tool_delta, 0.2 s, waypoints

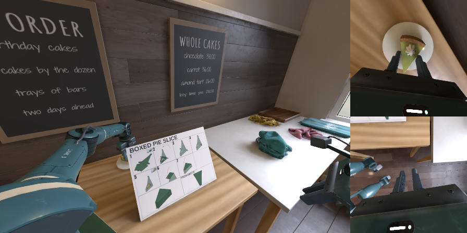R 351 310 201, -10 93 36, 80 -14 59, 18. L -308 535 607, -1 100 -2, 47 2 88, 41. Base. Head 32 23. Camera 581, 0 39 92, 100 0 0

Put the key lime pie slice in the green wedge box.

R500500500 L500500491500500500499 B500500500
